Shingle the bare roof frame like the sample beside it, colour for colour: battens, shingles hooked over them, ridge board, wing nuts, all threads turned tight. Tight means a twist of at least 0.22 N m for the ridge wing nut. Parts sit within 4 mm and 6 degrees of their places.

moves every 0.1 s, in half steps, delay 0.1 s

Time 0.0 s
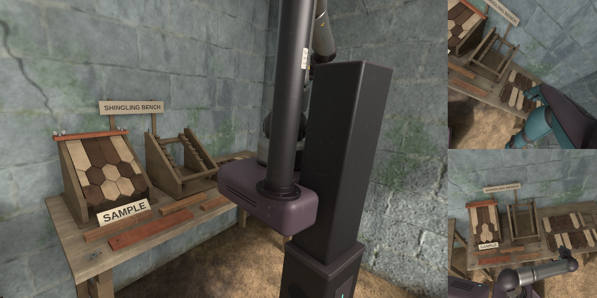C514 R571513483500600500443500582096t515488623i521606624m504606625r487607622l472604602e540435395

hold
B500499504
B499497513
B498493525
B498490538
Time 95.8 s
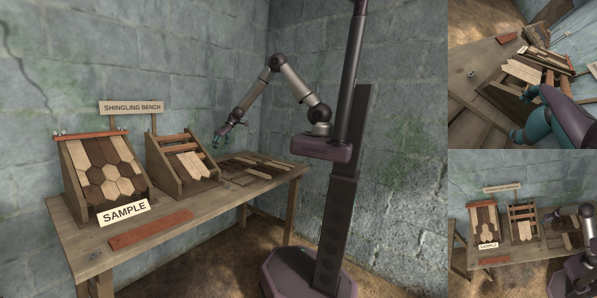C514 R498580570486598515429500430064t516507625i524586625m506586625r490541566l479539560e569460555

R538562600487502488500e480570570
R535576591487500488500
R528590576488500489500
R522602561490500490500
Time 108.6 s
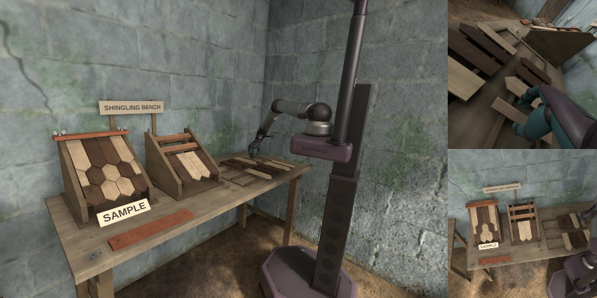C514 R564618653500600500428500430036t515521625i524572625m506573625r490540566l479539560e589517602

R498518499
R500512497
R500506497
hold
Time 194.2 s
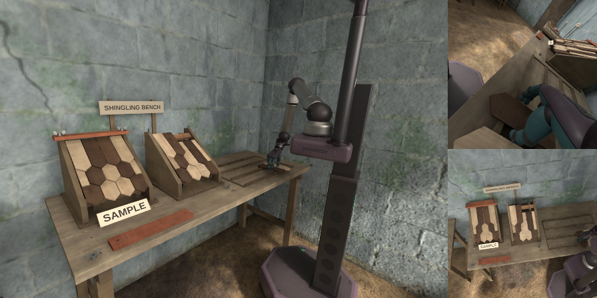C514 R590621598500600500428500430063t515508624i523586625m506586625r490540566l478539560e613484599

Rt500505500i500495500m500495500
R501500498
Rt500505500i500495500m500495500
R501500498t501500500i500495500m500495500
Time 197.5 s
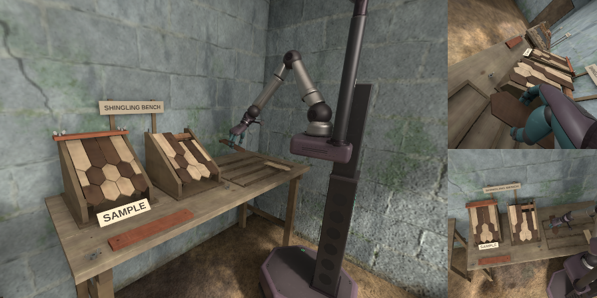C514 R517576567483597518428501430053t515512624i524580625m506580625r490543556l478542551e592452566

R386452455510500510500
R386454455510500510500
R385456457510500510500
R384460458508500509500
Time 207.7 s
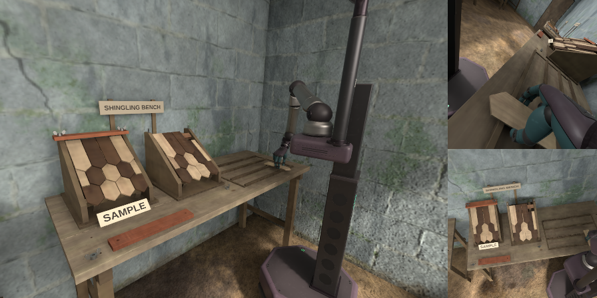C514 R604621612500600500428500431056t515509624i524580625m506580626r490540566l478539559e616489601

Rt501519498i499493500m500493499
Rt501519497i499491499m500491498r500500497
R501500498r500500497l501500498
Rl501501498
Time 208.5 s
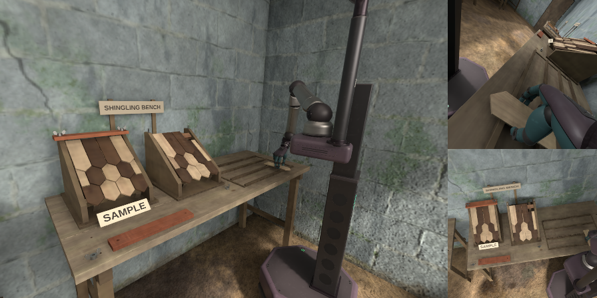C514 R604621612500600500428500431053t515513624i524581625m506581625r490540559l479540554e615488601

R481458488r500501498l500501498
R461446479e484450475
R437438468502498501500e475440466
R418434459503498502500r500501499l500501499e468434459
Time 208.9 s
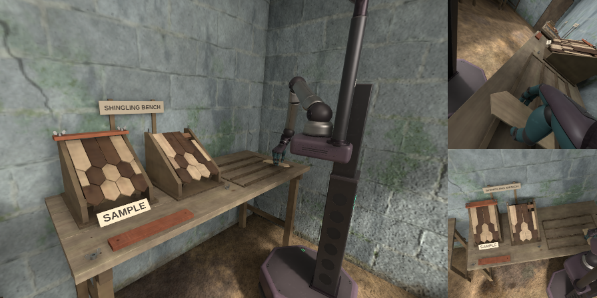C514 R600614609500600500428500431053t515513624i524580625m506581625r490541557l478541552e614483598

R406432455504500505500e465434454
R401434452505500506500e467436451
R401436452507500508500r499502499e471440449
R400440450507500508500e474444448
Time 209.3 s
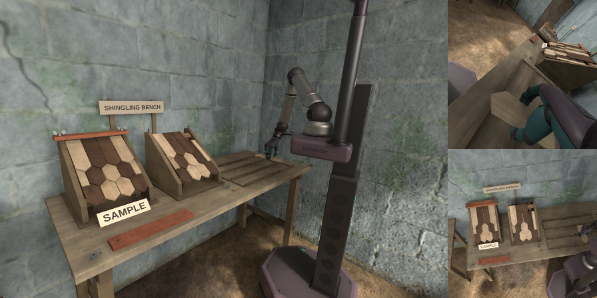C514 R583602602497600503428500430053t515513624i524580625m506581625r490542556l478542551e608471590

R400442450508500509500e477448448
R397442451508500509500e478452449
R397444451508500509500
R397446451508500509500
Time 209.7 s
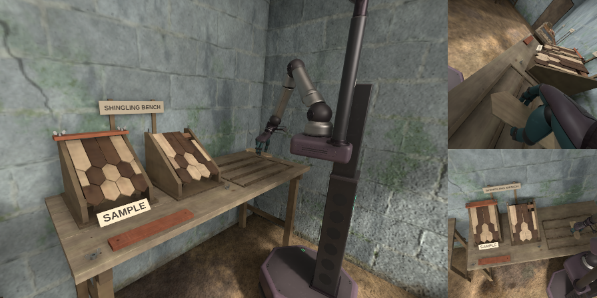C514 R564592594492599508428500430053t515513624i524580625m506581625r489543555l478542551e603461581

R397448451508500509500
R396446452508500509500
R396448452507500510500
R395450454507500510500e483478460
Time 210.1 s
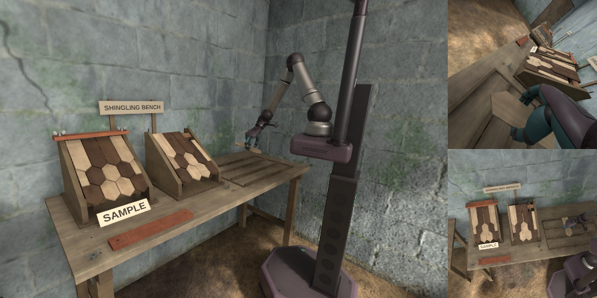C514 R542581584487598514428500430053t515513624i524580625m506581625r489543555l478542551e597453569

R395452454510500510500e482482464
R393452456510500510500e479484464
R395452454510500510500e473488465
R392454454507500510500e471494469
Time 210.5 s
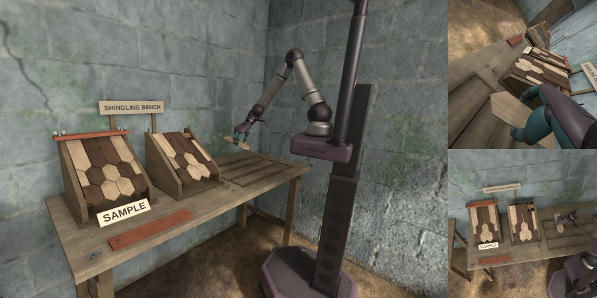C514 R525574577482596519428500430053t515513624i524580625m506581625r489543555l478542551e594450564

R391456456508500509500e467498471
R391458456508500509500
R389460458510500510500
R388464459510500510500
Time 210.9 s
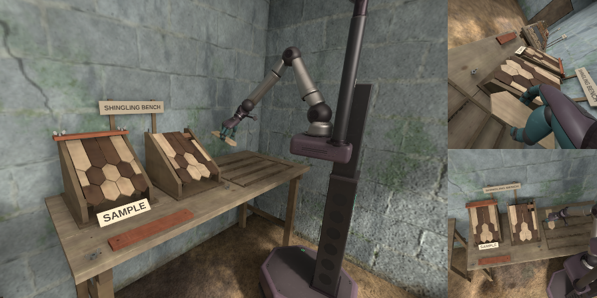C514 R504566570477594524428500430053t515513624i524580625m506581625r489543555l478542551e588450558

R387466461508500509500
R386470462508500509500
R383478466506500509500
R384486471505500506500
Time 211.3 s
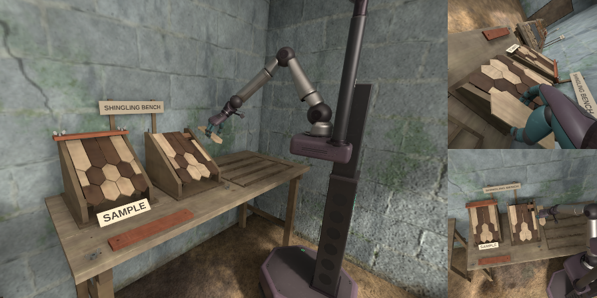C514 R480560562472591529428500430053t515513624i524580625m506581625r489543555l478542551e576453551

R390500483504500505500
R403512493e433550490
R433522503
R461524509
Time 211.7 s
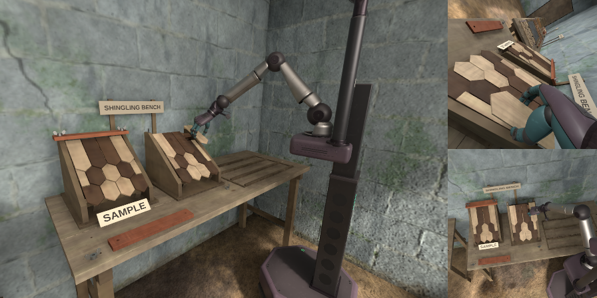C514 R463561560470590531428500430053t515513624i524580625m506581625r489543555l478542551e566459547

R484514508
hold
hold
hold
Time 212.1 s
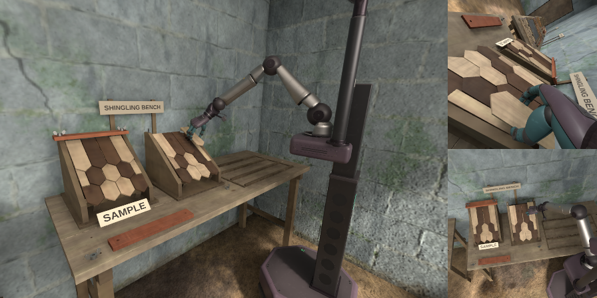C514 R459564561470590531428500430053t515513624i524580625m506581625r489543555l478542551e561463548

R504500501502500501500
hold
R503500502
R501504506500500500500
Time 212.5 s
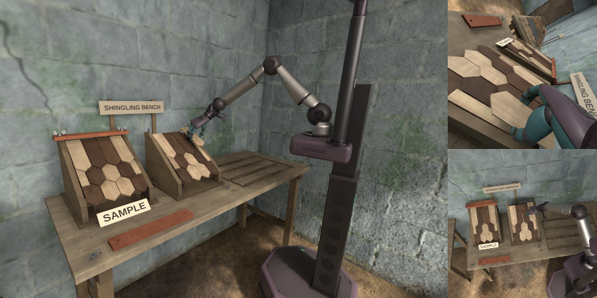C514 R459564561470590531428500430053t515513624i524580625m506581625r489543555l478542551e561463549

R498510509498500499500
R498516513
R496518512498500499500
R497520510
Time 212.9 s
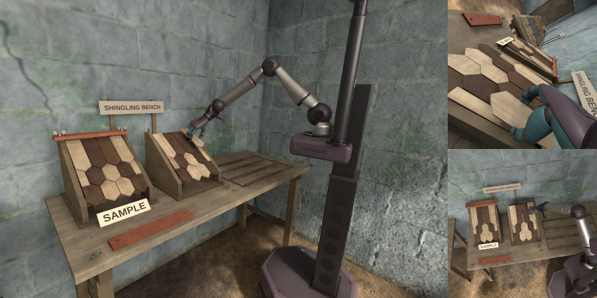C514 R459566563470590531428500430053t515513624i524580625m506581625r489543555l478542551e560465549

R499518504498498499500t500518498i500491499m499491499
R502512501
R504506498498500499500t500509499i500495499m500496499
R505502496t501500500i499500500m501500500
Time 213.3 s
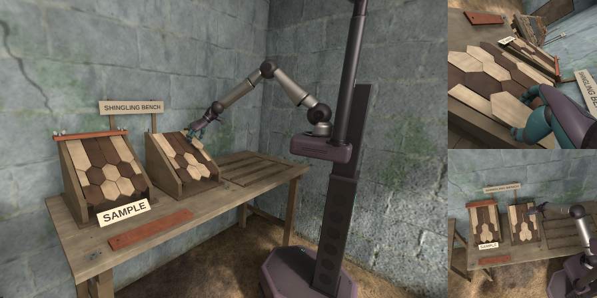C514 R458570563471591530429500430053t515512624i524580625m506581626r489543555l478542551e558468551

Rt501498500i499503500m501502500
Rt501496500i500504500m500504500
Ri500504500m500504500
R504498501t500497500r500499502l500499501
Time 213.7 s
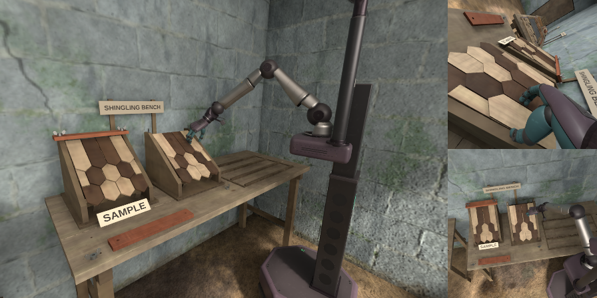C514 R458570563472591530428500430059t515509624i523584625m507584625r489543555l478542551e558468551

Rr500498504l500499502
Rr501496505l501498505
Rr500498506l501499503
Rl501498505
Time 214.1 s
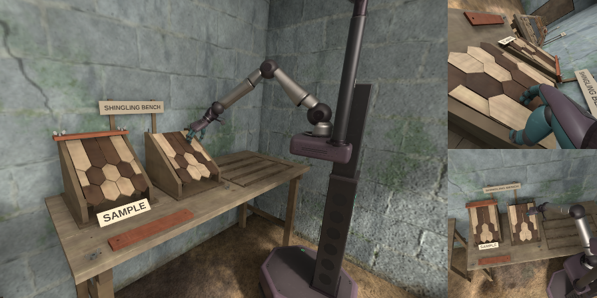C514 R459570563471591530428500430063t515507624i523586625m507586626r490540560l478540554e558467551

R505498504t500501500
Rr500500502
Rr500500502l500500502
Rr500500502
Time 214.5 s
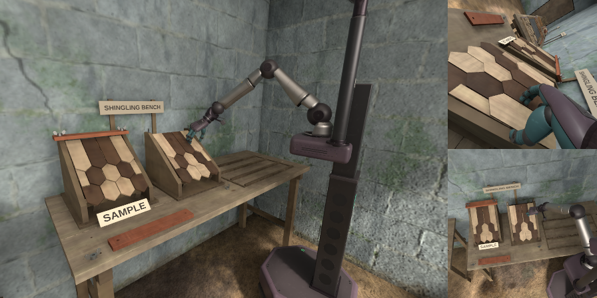C514 R459570563472591530428500430063t515508624i523586625m507586626r490540564l478539558e558467551

Rr500500502
hold
R504496501
R508490496l501500500
R512478491
R520456483500504500500
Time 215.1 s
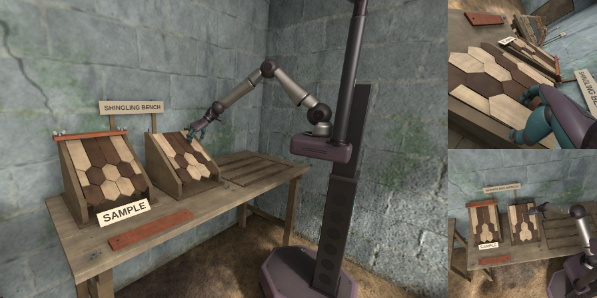C514 R459569563471591530428500430063t515508624i523586625m507586626r490540566l479539559e559467551

R524432478497508500500
R524410478496514502500e541444455
R520396483494518501500e544444448
R517394488494520501500e541448445
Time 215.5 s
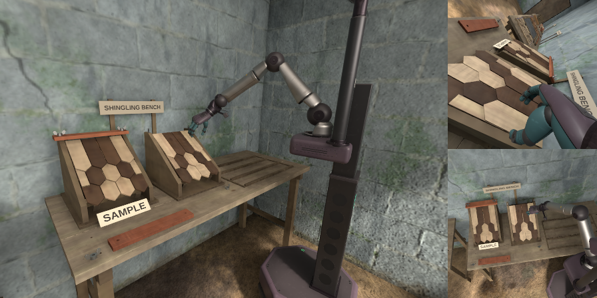C514 R463557559473591530425499434063t515508624i523586625m507586626r490540566l479539559e564459545

R512400491494518498500e535458446
R510422493496514499500
R508446496
R507472498
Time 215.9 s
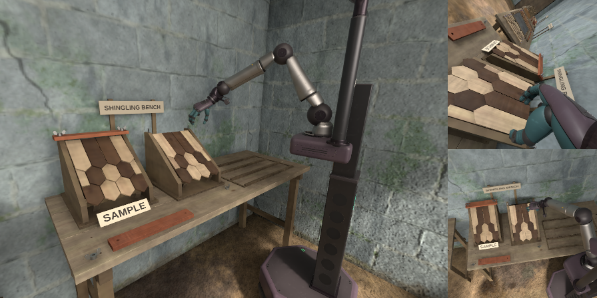C514 R465541557476592529418497443063t515508624i523586625m507586626r490540566l479539559e571451536

hold
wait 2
Rt500499500i500501500
Rt500496501i500506501m499503500r500500503l500500501
Rt500489501i499512501m499510501r500499521l501497511
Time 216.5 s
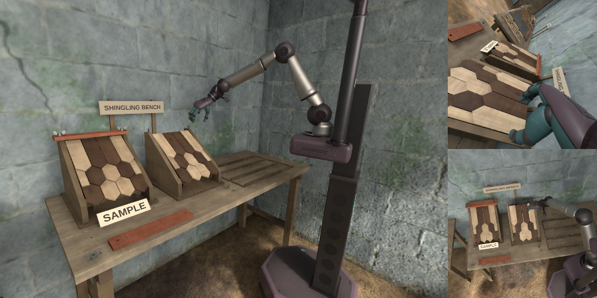C514 R465538557476593530418497443063t515508624i523586625m507586626r490540566l479539559e572450534

Rt500484499i498514500m498516500r498522548l499507536
Rt500485498i498511499m498517500r496554552l495538547
Rt500490498i498508498r498566533l491565531
Rm499506499r500543509l493554509
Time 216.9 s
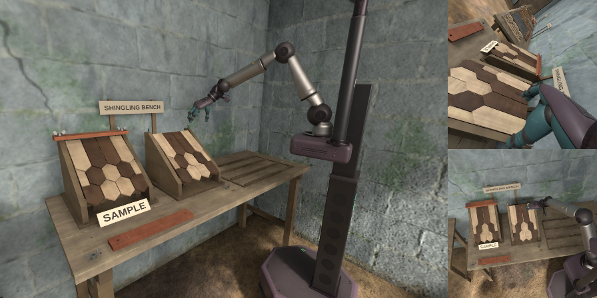C514 R465538557476593530418497443093t515493624i522601626m505601626r488558613l478545595e572450534

Rr501519498l498529495
Rr500508498l501509496
R503494500
R503482500l500504498e497484500
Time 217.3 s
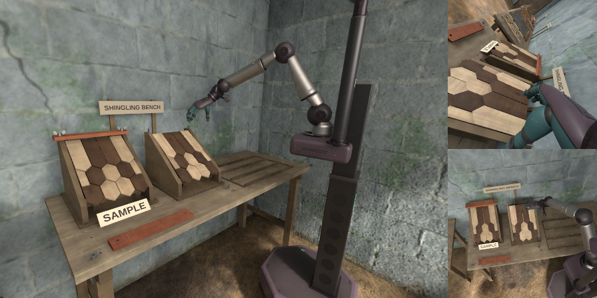C514 R465538557476593530418497443096t515488623i521605624m504607625r488604622l472601604e572450534

R503464500e497466500
R504450501e499452502
R504446501e499450502
R504452501e497454500
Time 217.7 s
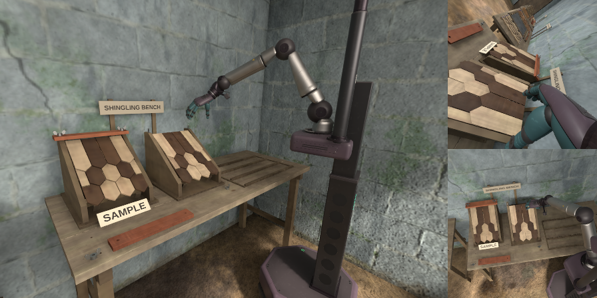C514 R465533557476592530418497443096t515488623i521605624m504607625r487607621l472604602e572445534

R503466500e497468500
hold
hold
R503498502
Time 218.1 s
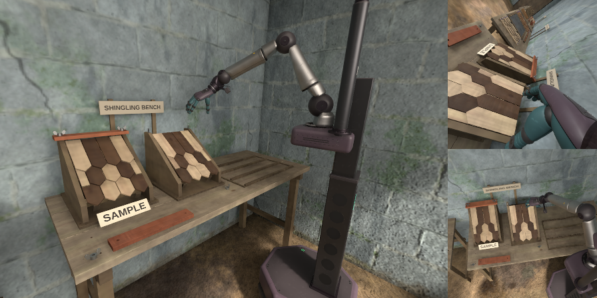C514 R465527557476593529418497443096t515488623i521605624m504607625r487607621l472604602e572438534

hold
hold
B500502499
B501508498
B502518496
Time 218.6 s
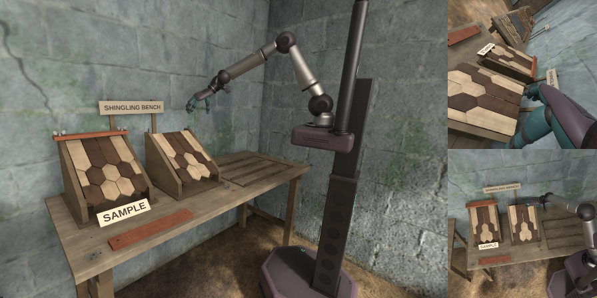C514 R465527557476593529418497443096t515488623i521605624m504607625r487607621l472604602e572438534

B504527494
B505535491
B506543490
B506549488
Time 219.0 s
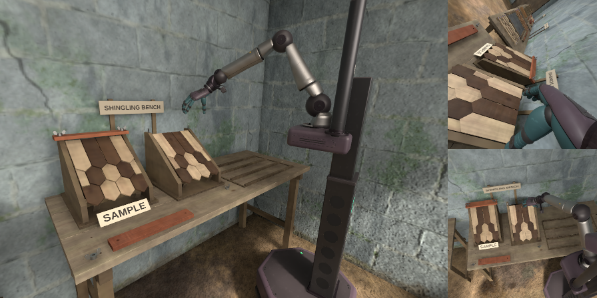C514 R458527553476593530417497445096t515488623i521605624m504607625r487607621l472604602e565438528

B507554487
B508559485
B509563485
B509564484
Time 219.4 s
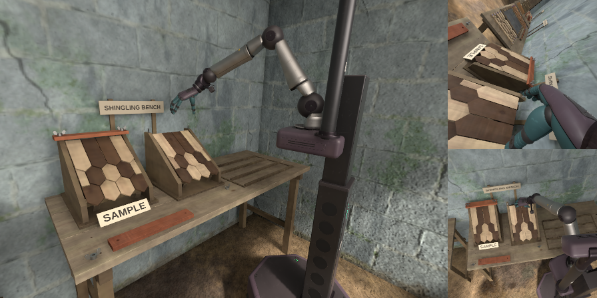C514 R442527541478592531414497449096t515488623i521605624m504607625r487607621l472604602e545438509

B509565484
B509565484
B509563485
B508560485
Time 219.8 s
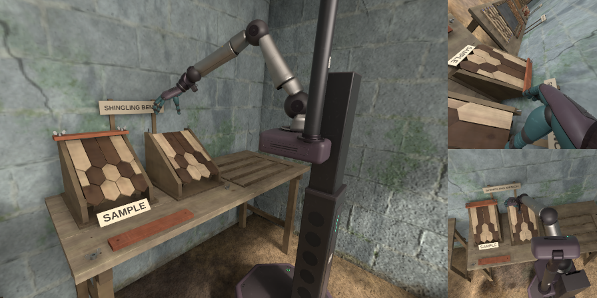C514 R423527529480592532412497453096t515488623i521605624m504607625r487607621l472604602e524438492

B507556486
B507550488
B506544489
B505537491
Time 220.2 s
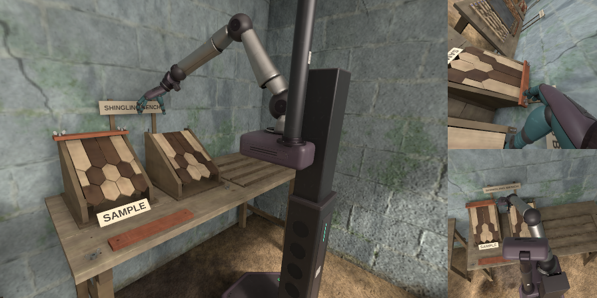C514 R409527521481592533410497456096t515488623i521605624m504607625r487607621l472604602e512438482

B504529493
B503521495
B501512497
hold
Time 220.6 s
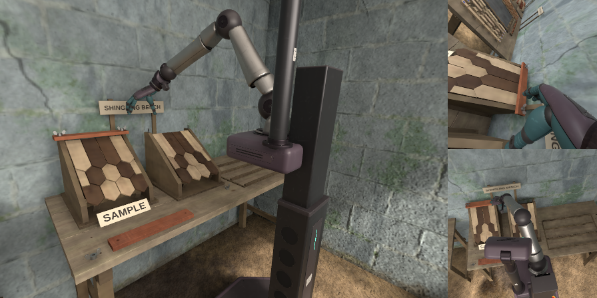C514 R399527516482592533409497458096t515488623i521605624m504607625r487607621l472604602e502438475

hold
hold
hold
hold
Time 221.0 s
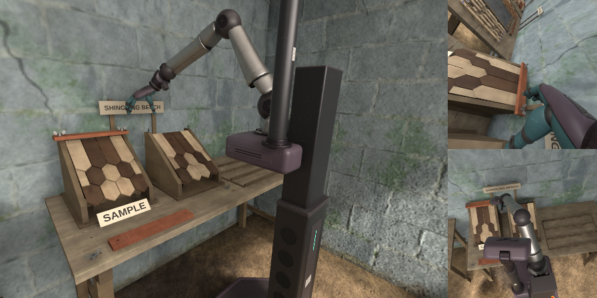C514 R400527516481593533409497458096t515488623i521605624m504607625r487607621l472604602e501438475

hold
hold
hold
R507496490t500509501i500491501m500490500r500490500l500493504
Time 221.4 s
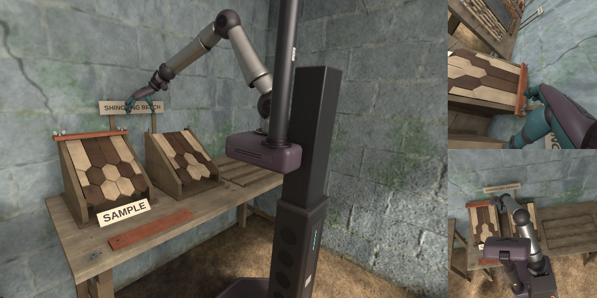C514 R399527516482592533409497458096t515488623i521605624m504607625r487607621l472604602e501438474

R514498478t500512501i500488501m500488500r500487500l500491505
R523514455499504502500t500515501i500487500m500488500r500488500l501491505
R532538434497510500500t500506500i500497500m500499500
R539560417494518501500t500513501i500495501m500496500r500494500l501495502
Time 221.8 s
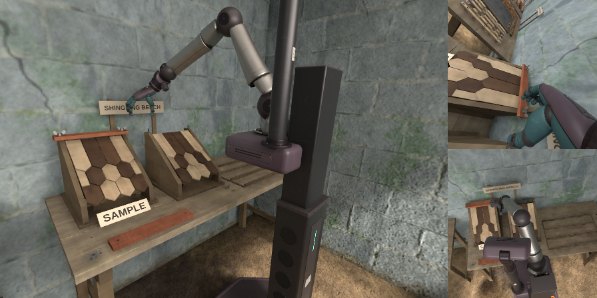C514 R401528511482593533409496460077t515501624i521592625m504594625r487594621l472595607e502437473

R541572411492526501500t500503500i500497500m500495500l500497501
R542580409489532502500m500495500
R543584412487538500500m500496500
R543586412486542499500t500514499i500495500m500496500e489514534
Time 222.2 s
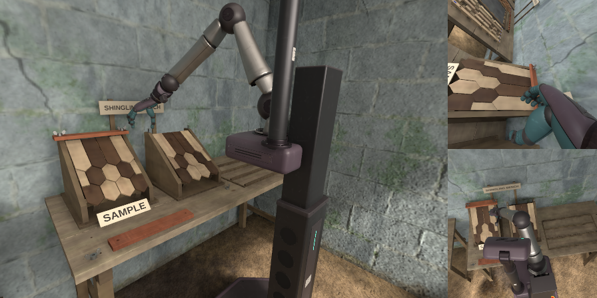C514 R408542494486594530403494476069t515506625i520588625m504590625r487589621l473590609e504435469

R544586413484544501500t499500500i501500500m500498500e481524546
R543586415486544502500t500498500e466532539
R542584414486542502500t500492500
R539586414486542502500i500501500
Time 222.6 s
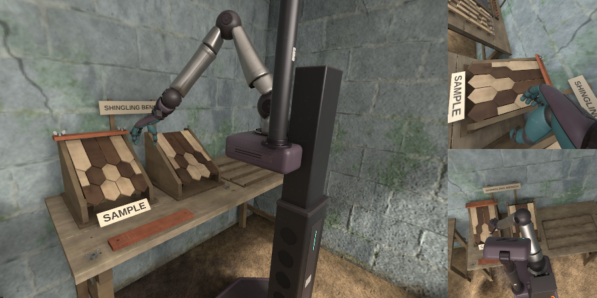C514 R416558479493597524400492504065t515508625i521588625m504588625r487589621l473591609e501438476

R540588415486542502500
R539590417486542502500
R541590418486544502500
R540590420486544502500
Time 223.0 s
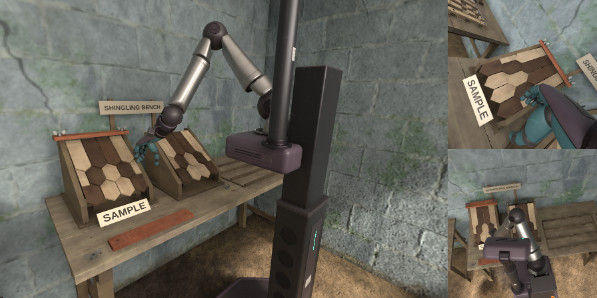C514 R423576461498599515406493534068t515505624i521588625m504588625r487589621l473591609e485451477

R540592420486544502500
R540592420486542502500
R540594420486542502500
R540596423487538500500
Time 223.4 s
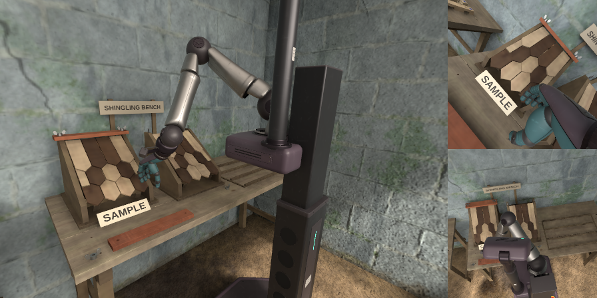C514 R429591448500600508417496556068t515505624i521588625m504588625r487589621l473591609e474463472

R537596423489534502500
R535594429492526501500
R531590438494518501500
R522572457497510500500
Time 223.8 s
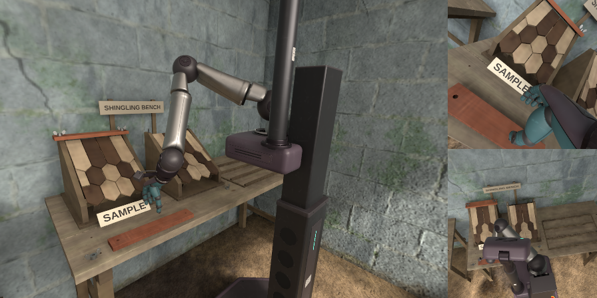C514 R435609434500600501430499571068t515505624i521588625m504588625r487589621l473591609e463481463

R515550474
R508526489
hold
hold
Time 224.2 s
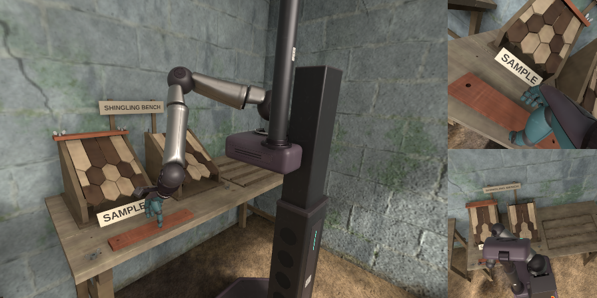C514 R438618429500600501432500573068t515505624i521588625m504588625r487589621l473591609e460491457

hold
R503504500
R503510500
R504520501
R504526501
